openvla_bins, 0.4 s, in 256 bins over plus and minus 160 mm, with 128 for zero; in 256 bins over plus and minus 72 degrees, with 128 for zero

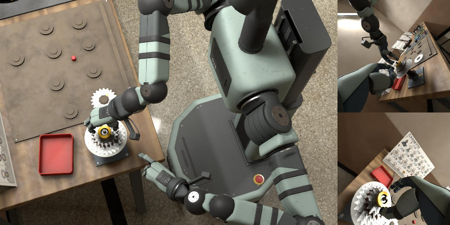R -188 47 1525, -1 37 93, -100 3 -2, 49, tips 13 8 104, 20 70 105, 5 70 105, -8 34 56. L -53 166 1499, -39 6 92, 69 68 25, 0, tips 27 -65 79, 24 -93 102, 4 -34 54, -8 -32 49. Base. Camera 2453, 1 -37 -93

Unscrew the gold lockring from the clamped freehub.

127 135 142 128 128 128 157 128 128 128 128 128 128 128 128 128 128 128 128 128 128 128 128 128 128 0 128 128 128 128 128 128 128 128 128 128 128 128 128 128 128
